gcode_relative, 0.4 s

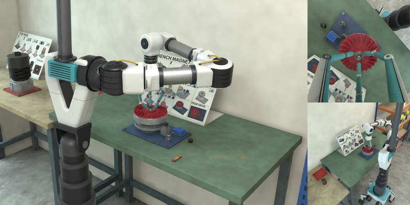R 344 -169 130, 0 0 -100, -7 100 0, 37, tips 0 -26 199, 22 11 199, -21 13 199. Base. Camera -994 -1008 791, 79 48 -38, 53 -85 1

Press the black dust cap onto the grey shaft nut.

G91 G1 X0.5 Y-0.4 Z2.9 A0.0 B0.0 C0.0 S39.0
